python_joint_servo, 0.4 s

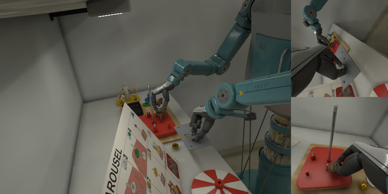R joints 26 18 -31 100 11 -66 63, 544 -107 879, 15 45 -88, 95 -31 0, 2, tips 15 34 124, 16 59 125, 6 44 68. L joints 93 50 -119 114 54 -22 -6, 457 143 902, 37 5 -93, -12 99 0, 3, tips 15 -34 124, 16 -59 125, 6 -45 63. Torso joints 347. Base. Camera 624 678 1338, -3 -90 -44, -99 9 -13
right.servo_j([0.456, 0.310, -0.545, 1.751, 0.185, -1.144, 1.104])
right.gripper.move(0.002)
right.move_thumb(0.015, 0.034, 0.124)
right.move_index(0.016, 0.059, 0.125)
right.move_middle(0.006, 0.044, 0.068)
left.servo_j([1.623, 0.870, -2.074, 1.983, 0.951, -0.391, -0.112])
left.gripper.move(0.003)
left.move_thumb(0.015, -0.034, 0.124)
left.move_index(0.016, -0.059, 0.125)
left.move_middle(0.006, -0.045, 0.063)
torso.move(0.347)
base.move(0.000, 0.000, 0.000)

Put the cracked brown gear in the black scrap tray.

right.servo_j([0.550, 0.346, -0.489, 1.753, 0.298, -1.222, 1.045])
right.gripper.move(0.000)
right.move_thumb(0.016, 0.043, 0.121)
right.move_index(0.017, 0.050, 0.123)
right.move_middle(0.006, 0.044, 0.064)
left.gripper.move(0.000)
left.move_thumb(0.016, -0.041, 0.122)
left.move_index(0.016, -0.051, 0.123)
